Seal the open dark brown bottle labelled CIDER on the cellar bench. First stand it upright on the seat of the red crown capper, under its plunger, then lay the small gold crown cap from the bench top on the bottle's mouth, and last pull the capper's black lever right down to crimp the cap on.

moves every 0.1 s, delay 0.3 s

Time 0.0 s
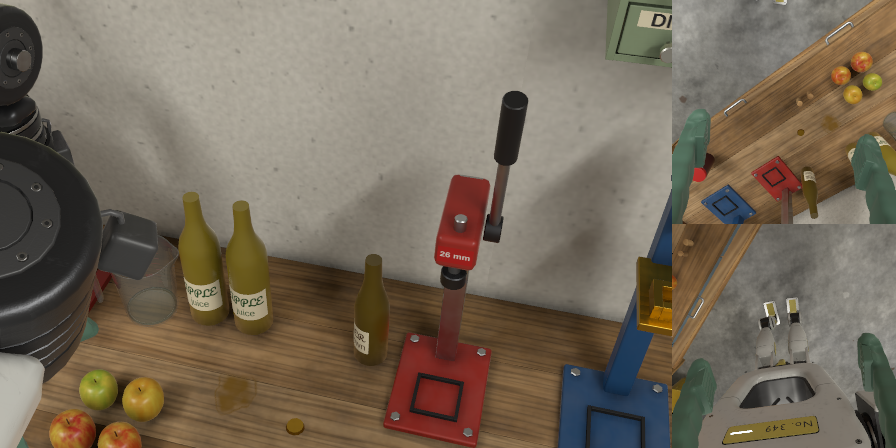C543 R452613316500600500550500413124e446576241 L433642381500600500451500587124e359574382

hold
L501504503501503500500
L503511508503507499500e496501507
L505519513505511498500e494503513
L505524517507515497500
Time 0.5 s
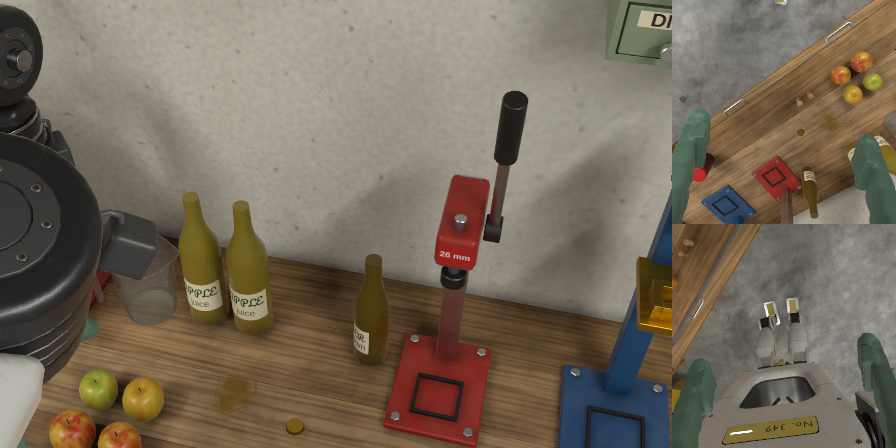C543 R452613315500600500550500413124e446576241 L434642381500600501452499588124e359574382

L505526519508517497500
L505524519509517496500
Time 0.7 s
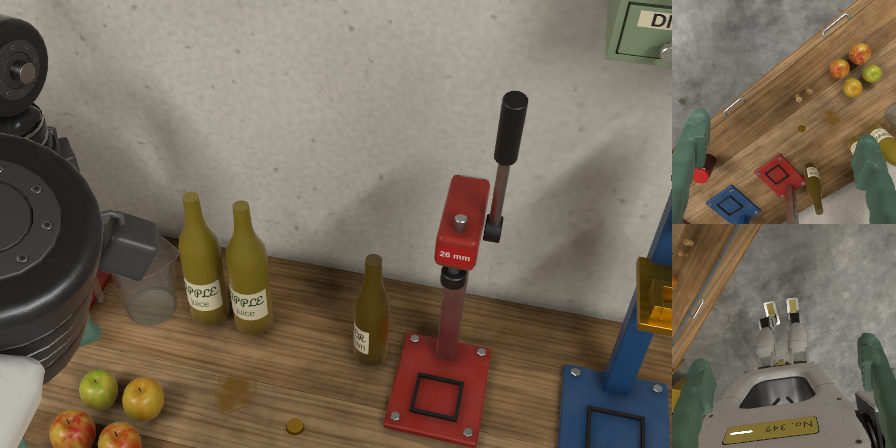C543 R452613315500600500550500413124e445575241 L435646384501600504459497591124e358574384

L504524518509517496500
L503522518509516496500e493509523
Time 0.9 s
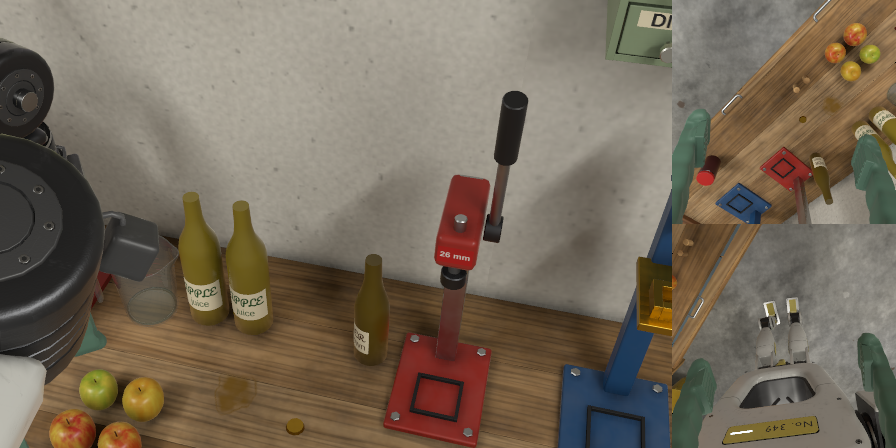C543 R452613316500600500550500413124e446576241 L436652388504599510471492595124e357576389

L503521518509516496500e495513528
L503521518509516496500e494512526
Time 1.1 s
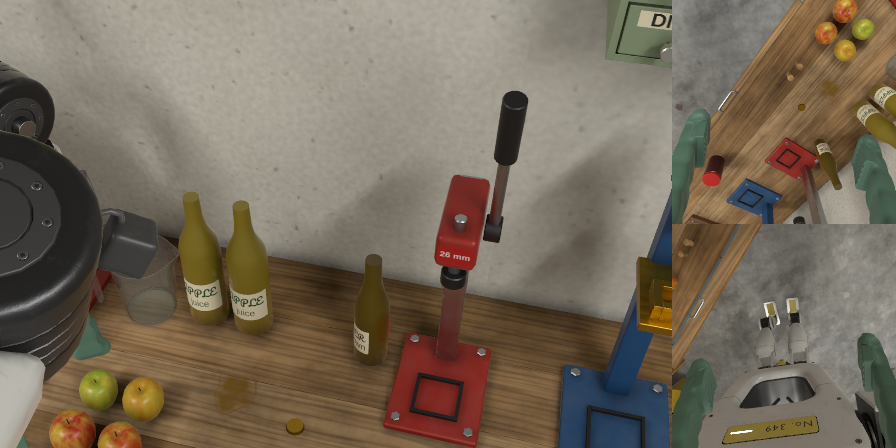C543 R452613316500600500550500413124e446576241 L437657392509598516483486598124e356577393

L503520519509516496500e491510521
L503519517510516496500e492512524
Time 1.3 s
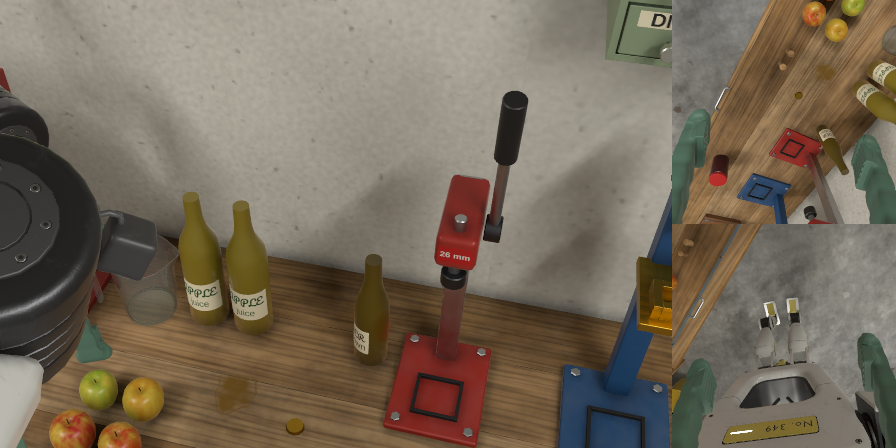C543 R452613315500600500550500413124e446576241 L437662395514597521494480598124e355580398

L502520516510516496500e495516526
L503517517510516495500
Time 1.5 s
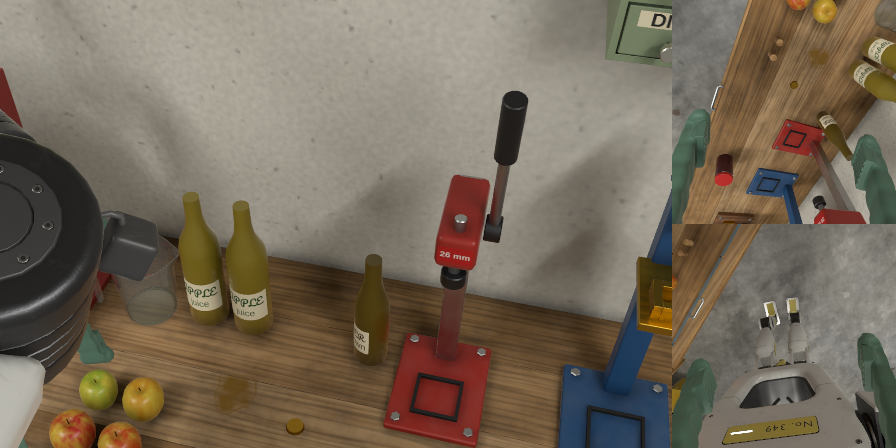C543 R452613316500600500550500413124e445575241 L438666400520595525505473596124e353582403

L503520517509516496500e494517523
L503520516510516496500e495520526
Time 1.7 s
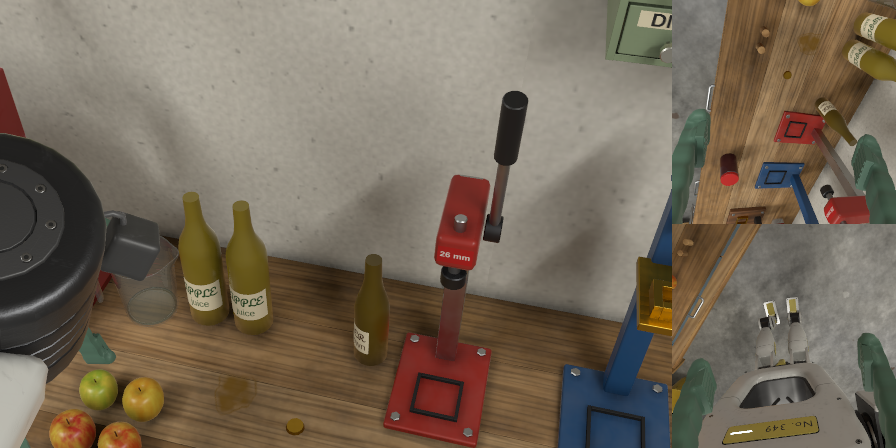C543 R452613316500600500550500413124e446575241 L439670403526592530516466593124e352585408

L503519516510516496500
L504519516510516497500
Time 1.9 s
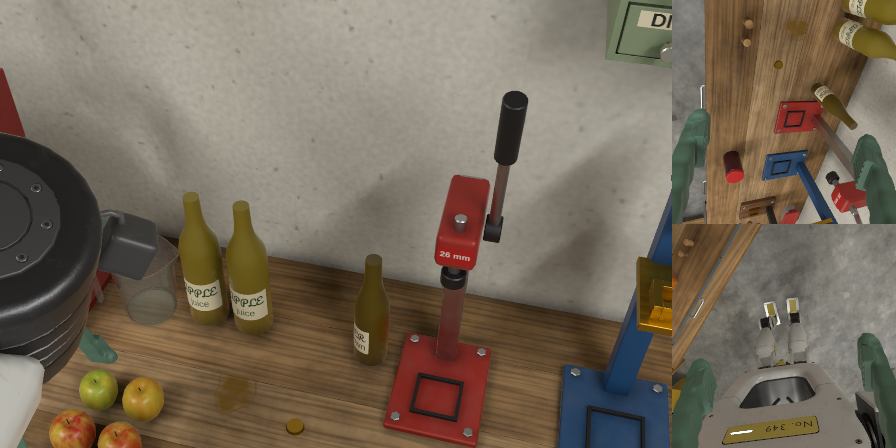C543 R452613315500600500550500413124e446576241 L439674407533589532526459587124e351589413

L504519515510516496500
L504520513511516496500e494526526
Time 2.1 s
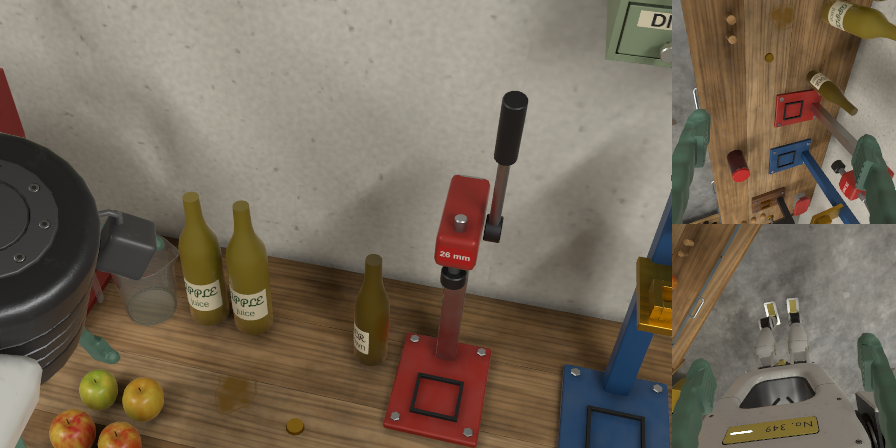C543 R452613316500600500550500413124e446575241 L440679410539585535535451580124e350593418

L504519513511515496500e495529526
L504519514511515496500e493528523
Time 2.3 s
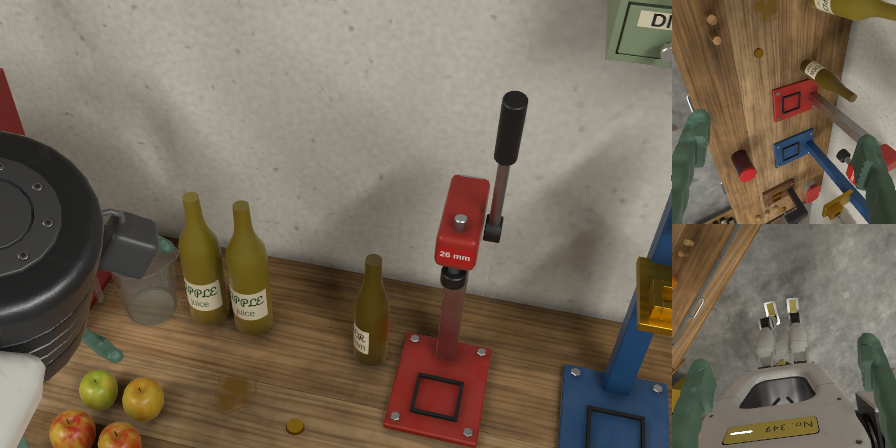C543 R452613316500600500550500413124e446575241 L441683414546581536543445572124e348597423

L504521513511515496500
L505519512512514495500
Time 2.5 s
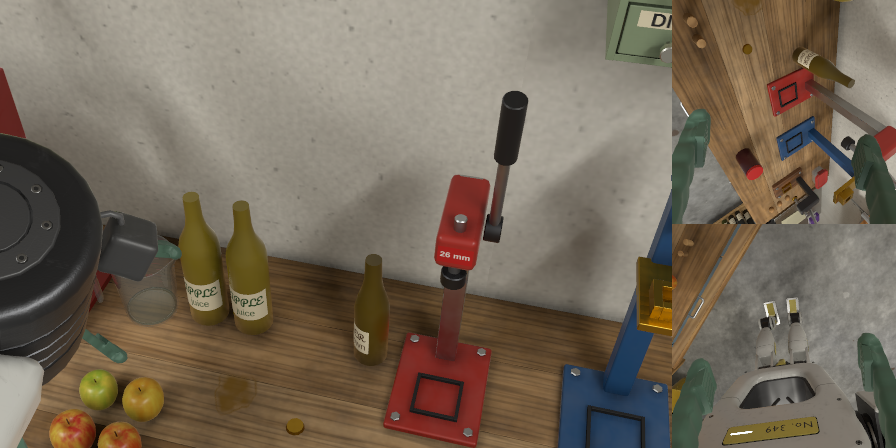C543 R452613315500600501550500413124e445575241 L442687416552577537549438561124e347603428

L505519510513514496500e492532520
L505520508513513496500e493540522
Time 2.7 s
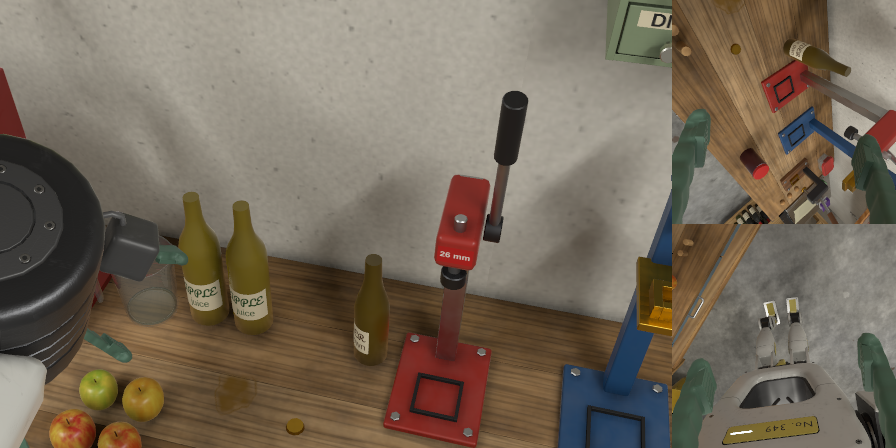C543 R452613316500600500549500413124e446576241 L443691419559572537553432550124e345609433

L505520507514513496500
L505521507514512496500
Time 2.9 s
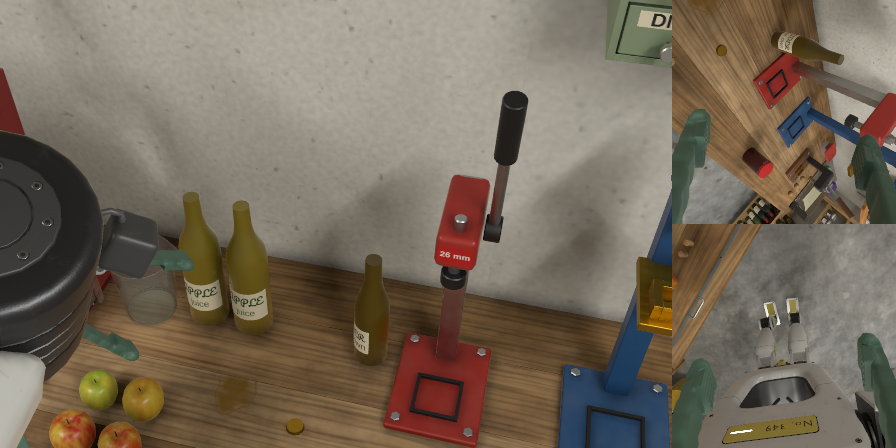C543 R452613316500600500550500413124e446576241 L444696421565567537556426537124e344616437

L504520506515511496500
L503520504516510496500
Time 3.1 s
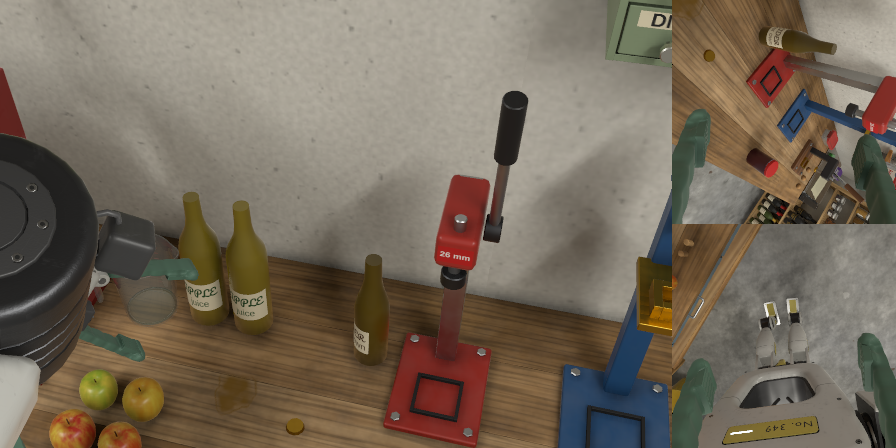C543 R452613315500600500550500413124e445575241 L445699422569563537556422528124e343620440

L501517503516508497500
L500514502516506499500
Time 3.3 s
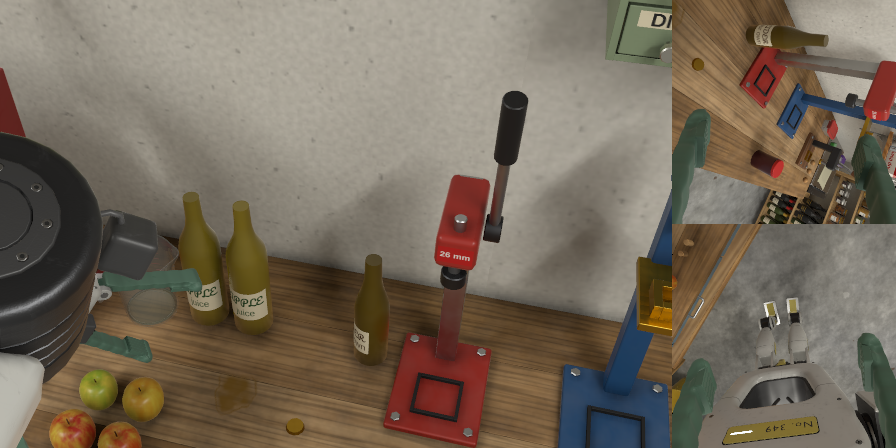C543 R452613316500600500550500413124e446576241 L446704424575555538556418510124e340632445

L500512501515505500500
L500511500514503501500
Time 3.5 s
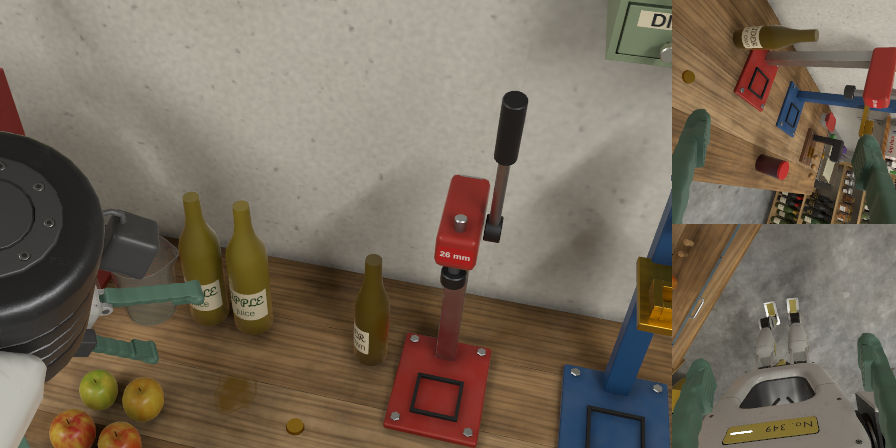C543 R452613316500600500550500413124e446576241 L447708425578549539554416497124e337640447

L500509499514502501500
L501506497512502501500e497522502
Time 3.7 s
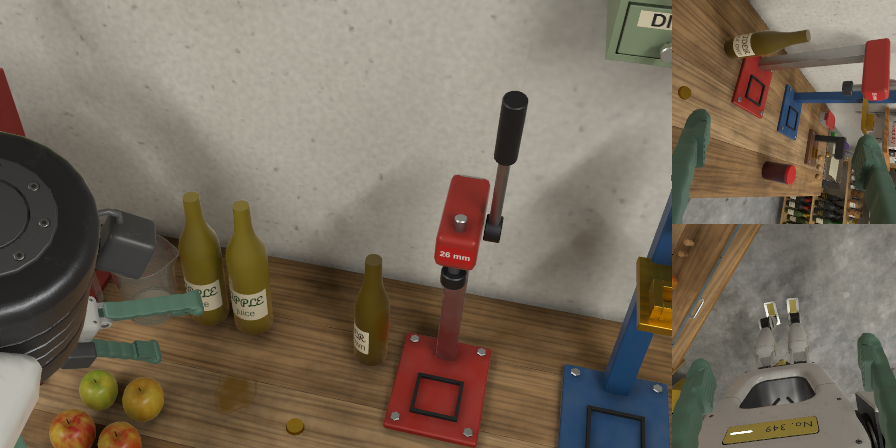C543 R452613316500600500550500413124e445575241 L447711425579544542554417486124e336646448

Le493520502
L500498499e493518501
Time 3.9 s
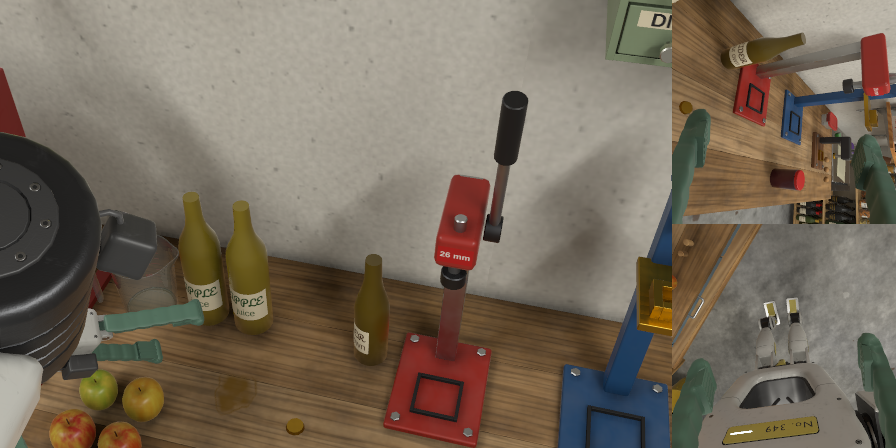C543 R452613316500600500550500413124e446575241 L447713426579541545555420476124e337650449

Le493516500
Le495514500
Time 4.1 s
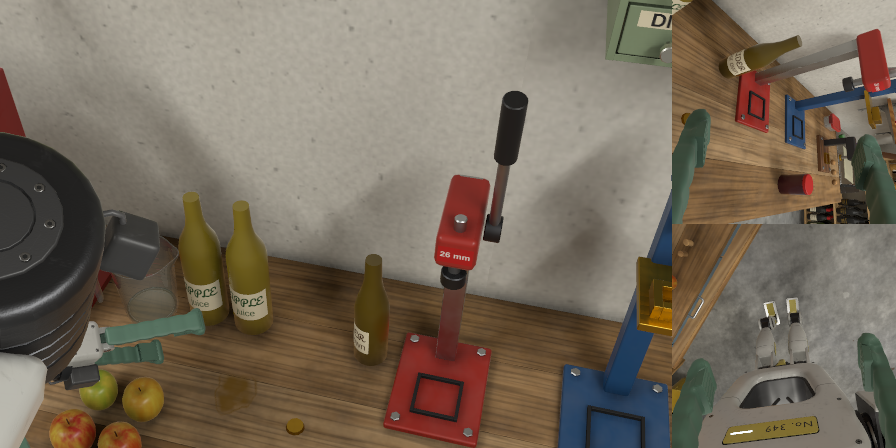C543 R453613316500600500549500413124e446576241 L447715425579539547555422472124e336655449

Le496513500
L501500499500500500500e497513500
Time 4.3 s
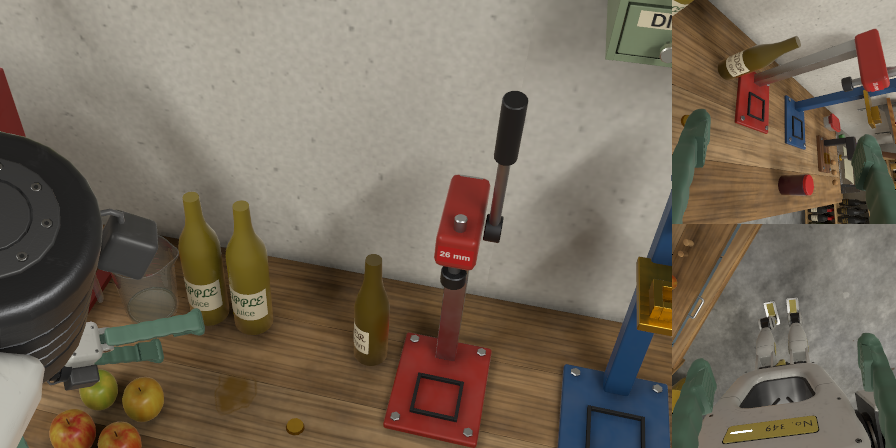C543 R452613316500600500549500413124e446576241 L446714425579539547555421472124e334658450

Le497513500
Le497513500
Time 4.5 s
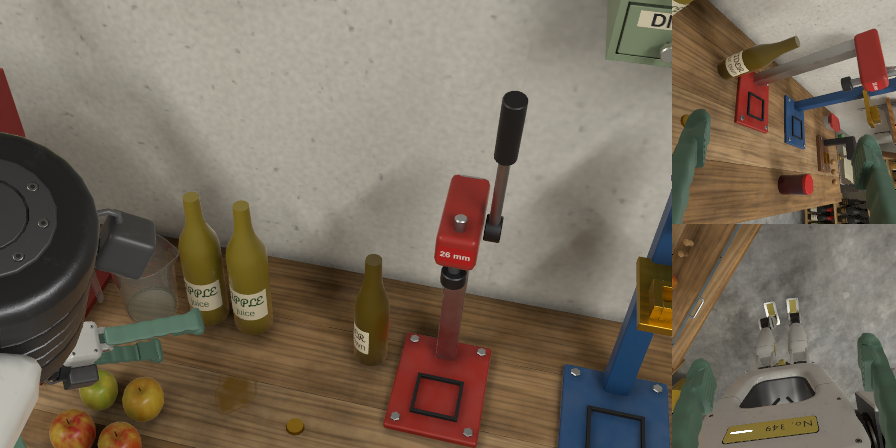C543 R452613316500600500550500413124e446576241 L446714425580539547555421472124e334661450

Le497513500
Le497512500
